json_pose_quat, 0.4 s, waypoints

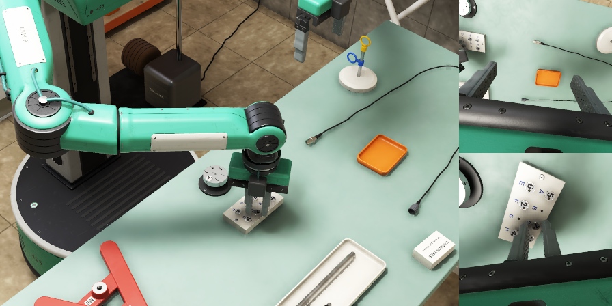R 676 -168 35, 1 0 -100, 84 54 1, 20. L 611 71 271, 0 0 -100, 0 100 0, 110. Camera 1256 -955 1150, -45 54 -71, 74 67 4
{"right": {"position": [0.676, -0.168, 0.035], "rotation": [0.004, 0.481, 0.877, 0.003], "gripper": 0.020}, "left": {"position": [0.611, 0.071, 0.271], "rotation": [0.001, 0.000, -1.000, -0.001], "gripper": 0.110}}

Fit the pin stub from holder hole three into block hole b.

{"right": {"position": [0.655, -0.168, 0.055], "rotation": [0.004, 0.517, 0.856, 0.002]}, "left": {"rotation": [0.000, 0.000, -1.000, -0.001]}}
